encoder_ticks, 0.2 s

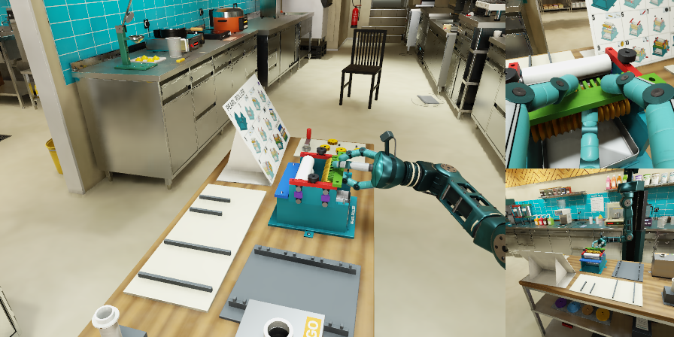R joints 42 -13 107 101 -82 33, 472 -64 157, 98 10 -16, 1 -87 -50, 28, tips 0 -22 153, 19 11 152, -19 11 152. Torso joints 717. Base. Camera 69 715 603, 60 -65 -47, -74 -67 -3
2526,1905,3270,3196,1116,2420,28,0,-22,153,19,11,152,-19,11,152,717,0,0,2048

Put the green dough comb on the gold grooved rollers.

2527,1905,3270,3196,1116,2420,23,0,-17,153,15,9,152,-15,9,152,717,0,0,2048
